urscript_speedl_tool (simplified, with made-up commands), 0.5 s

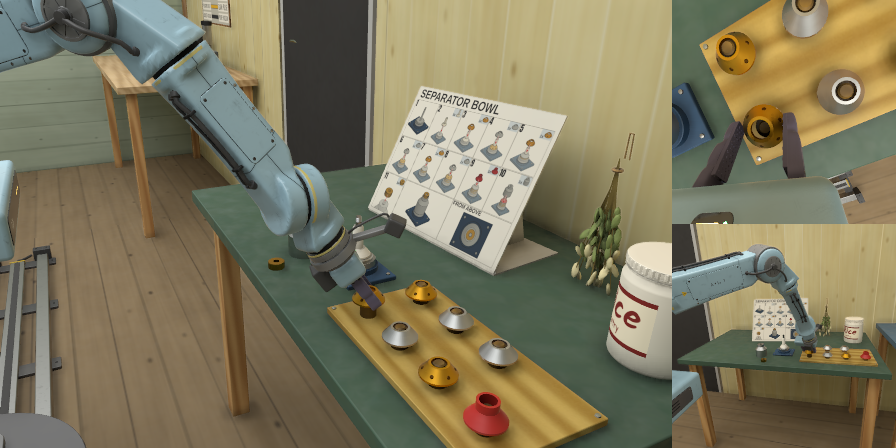R 52 410 714, 56 82 10, 19 -1 -98, 46. Base. Camera 449, 0 38 93, 100 0 0

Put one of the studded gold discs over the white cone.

speedl(in_tool([0.098, -0.113, -0.116, 0.00, 0.00, 0.00]), a=5)
rq_move(125)
set_base([0.000, 0.000, 0.000])
